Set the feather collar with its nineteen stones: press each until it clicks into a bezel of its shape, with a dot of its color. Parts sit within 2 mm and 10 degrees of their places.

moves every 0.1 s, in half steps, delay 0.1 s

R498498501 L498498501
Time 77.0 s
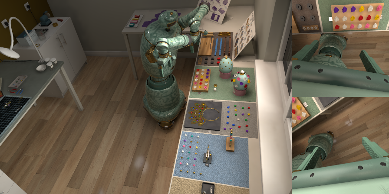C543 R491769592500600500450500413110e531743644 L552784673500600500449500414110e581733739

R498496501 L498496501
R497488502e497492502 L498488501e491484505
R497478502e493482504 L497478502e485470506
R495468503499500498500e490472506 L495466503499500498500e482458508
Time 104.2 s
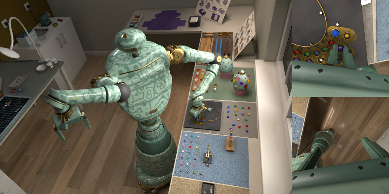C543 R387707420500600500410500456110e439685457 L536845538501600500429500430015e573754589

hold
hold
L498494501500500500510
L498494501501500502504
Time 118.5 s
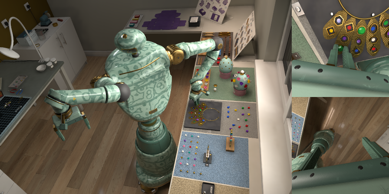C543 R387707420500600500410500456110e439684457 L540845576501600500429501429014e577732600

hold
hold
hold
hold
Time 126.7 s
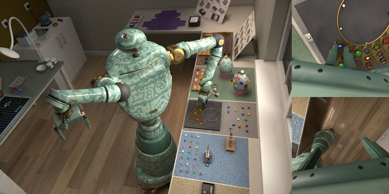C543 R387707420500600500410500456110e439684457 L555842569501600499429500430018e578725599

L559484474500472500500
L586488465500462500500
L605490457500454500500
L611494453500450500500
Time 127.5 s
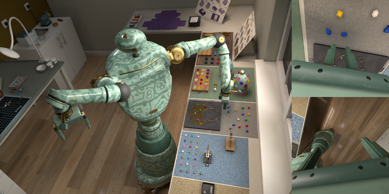C543 R387707420500600500410500456110e439684457 L590838554500600500476500403025e579725597

L600516457499454498500
L587518462499460498500
L563520472499472498500e501544458
L537522485502482499500e498532466
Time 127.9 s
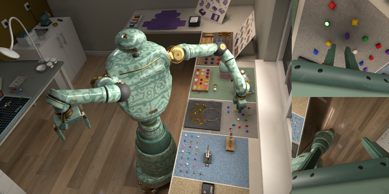C543 R387707420500600500410500456110e439684457 L611841545500600499508499400025e580737589

L518514494e499516479
hold
L500500500499500498500
hold
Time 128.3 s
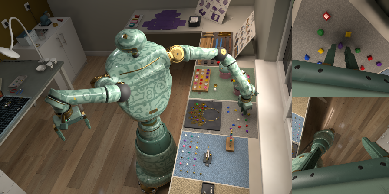C543 R387707420500600500410500456110e439684457 L616844543500600500516500401025e580741584

hold
L498508501500498500500
L498518501500496500500
L498520501
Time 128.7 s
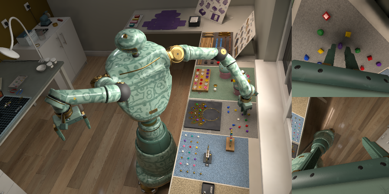C543 R387707420500600500410500456110e439684457 L616844543500600500517499401025e580742584

L499514503
L498508501
L500504500500500500475
hold
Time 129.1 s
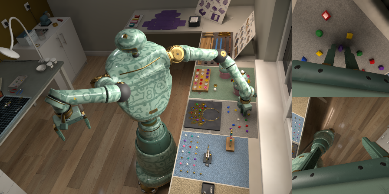C543 R387707420500600500410500456110e439684457 L616848543500600500518499402025e579744582

hold
hold
L500496500
L500486500
L497476502
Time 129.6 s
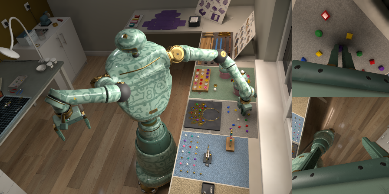C543 R387707420500600500410500456110e439684457 L616848543500600500518500402011e579744582

L485472506500502500500
L465474511500506500500
L434476518500510500500
L407476527500514500500
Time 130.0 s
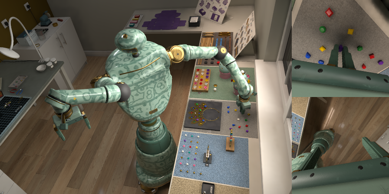C543 R387707420500600500410500456110e439684457 L613843544501600500516499401011e580739586

L388476534501518502500
L380478534501520502500
L379482535501520502500
L377484536499520503500
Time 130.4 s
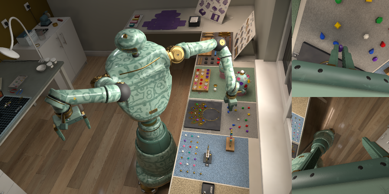C543 R387707420500600500410500456110e439684457 L595839549501600500506500400011e579728595

L377488536499520503500
L378490533501520502500
L379494535500520500500
L380498534500520500500
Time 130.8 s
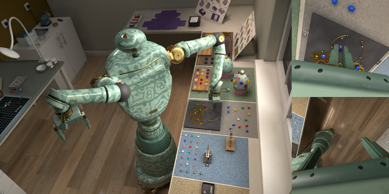C543 R387707420500600500410500456110e439684457 L569836556501600499492499400011e578722599

L390502530500518500500
L409506526500516500500
L434510518501512502500
L458512511
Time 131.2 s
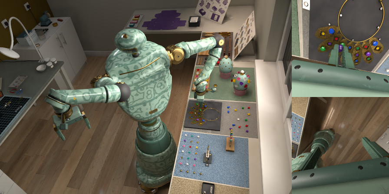C543 R387707420500600500410500456110e439684457 L544836563501600500477500403011e578728598

L481510507500502500500
L493504504
hold
hold
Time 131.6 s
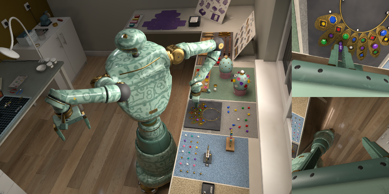C543 R387707420500600500410500456110e439684457 L538838565501600500474500403011e577732598

L502514499500504500500
L502526499500506500500
L500528500
L500522500
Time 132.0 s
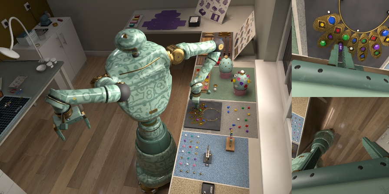C543 R387707420500600500410500456110e439684457 L538840564500600500472500404011e577734598

L498518501
L500516500
L500514500
L500514500
